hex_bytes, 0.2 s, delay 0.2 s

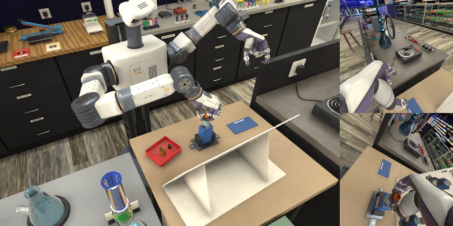R 121 598 687, -1 100 -1, 98 1 18, 23, tips 14 27 124, 23 66 125, 6 65 125, -10 40 63, -21 40 56. L 340 454 862, 13 87 -48, -97 0 -26, 48, tips 16 -4 124, 15 -89 125, 6 -43 74, -10 -40 66, -21 -39 60. Base. Camera 743, -3 64 77, 100 4 0

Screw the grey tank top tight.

7FE80080D7F180ED06EB18008008008008008008008008008018067ED7FD8007F2800800800800800800802800800800800800800800800800800800800800800800800800800
